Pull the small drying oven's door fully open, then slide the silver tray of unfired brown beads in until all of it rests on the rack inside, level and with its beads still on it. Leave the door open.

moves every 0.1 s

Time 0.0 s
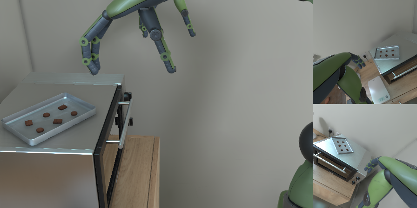C530 R510576493500600500400500504118t515472641i523610644m506610644e621530454 L493560392500600500600500496118t515527641i523390644m506390644e573528314

R501499499 L501499498
Li499500500m500502500
Li497500500m499521499
Li495500500m498554481
Li494500500m500566457
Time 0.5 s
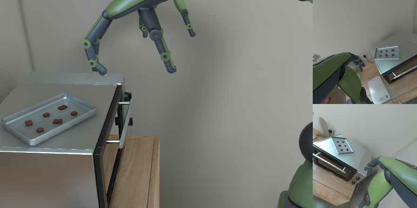C530 R510576493500600500400500504118t515472641i523610644m506610644e621530454 L492560392500600500600500496108t515528641i520390644m505419639e573528314

Li495500500m502547443
hold
hold
Lm500501495
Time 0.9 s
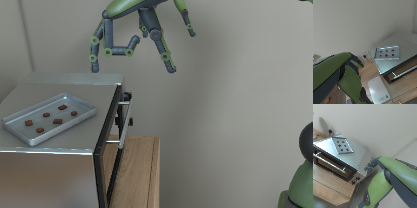C530 R510576493500600500400500504118t515472641i523610644m506610644e621530454 L493560392500600500600500496085t515528641i515390644m506466583e573528314

Rt500501500 Lt500499500i500501500
R500500497499502499500t500506502i500494500m500494500 Lt500494502i500506500
R499502496498506498500t500511502i500488500m500488500 Lt500489502i500512500
R497505495495511496500t500511504i500488500m500488500 Lt500489504i500512500
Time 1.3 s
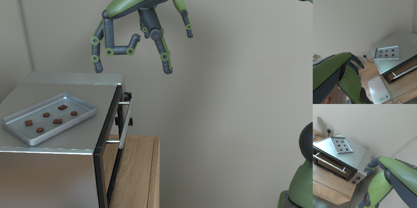C530 R510576492502600498400502508105t515481643i523601644m506601644e620529454 L493560392500600500600500496071t515519643i515399644m506466581e573528314

R495507494493515494500t500511501i500488500m500488500 Lt500489501i500512500
R494509494492518493500t500509499i500488500m500488500 Lt500491499i500512500
R493510493491519493500t500505498i500488500m500488500 Lt500495498i500512500
R494511493491519493500t500505500i500488500m500488500 Lt500495500i500512500
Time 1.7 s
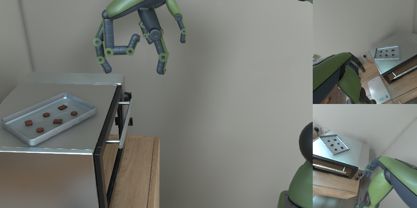C530 R508580490509599487405512528080t515491644i523585644m506586644e616529454 L492560392500600500600500496054t515509644i515415644m506466581e573528314

R494511493491519493500t500506501i500488500m500488500 L502499499t500494501i500512500
R494511493491519493500i500488500m500488500 Li500512500
R495510494492520492500t500507499i500488500m500488500 Lt500493499i500512500
R495510494491520492500t500507501i500488500m500488500 Lt500493501i500512500
